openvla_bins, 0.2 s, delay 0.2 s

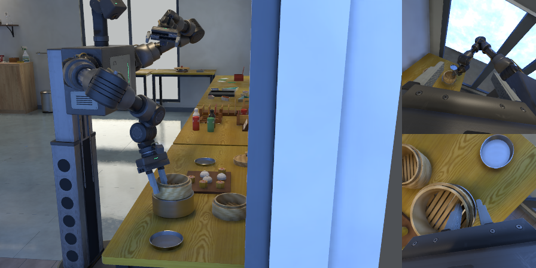R -141 191 1404, 29 96 -2, -67 19 -72, 34. L -162 -382 1661, -3 52 -85, -99 -13 -5, 110. Camera 1382, 0 -97 -25

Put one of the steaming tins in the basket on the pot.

135 110 111 131 127 133 78 128 128 128 128 128 128 255
